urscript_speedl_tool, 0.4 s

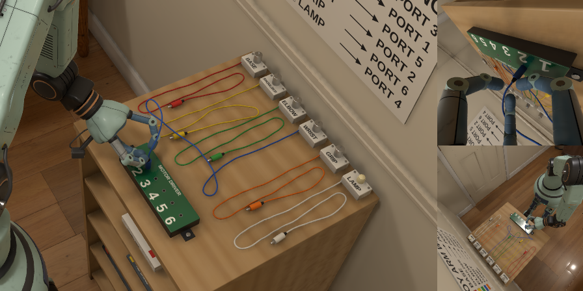R -14 1182 844, 76 59 -26, 13 26 96, 22, tips 0 -19 133, 16 9 133, -16 9 132. Base. Camera 1249, 9 80 60, 99 -11 0

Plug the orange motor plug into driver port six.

speedl(in_tool([-0.077, -0.023, -0.033, -0.23, 0.32, -0.29]), a=5)
rq_move(212)
set_thumb([0.000, 0.000, 0.000])
set_index([0.000, 0.000, 0.000])
set_middle([0.000, 0.000, 0.000])
set_base([0.000, 0.000, 0.000])
